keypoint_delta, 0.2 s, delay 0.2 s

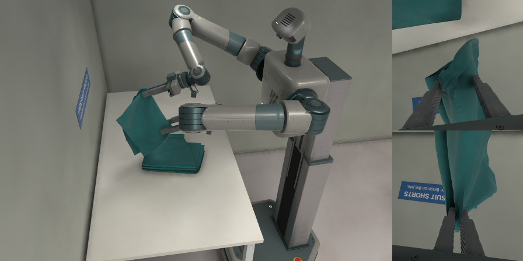R -226 765 1287, -93 37 7, -7 0 -100, 10. L -154 949 1282, -93 37 7, -7 0 -100, 60. Base. Camera 2007, 0 60 80, 100 1 0

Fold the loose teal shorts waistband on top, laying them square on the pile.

R508514444485449497486449506 L466526448486450502486449502 B500500500
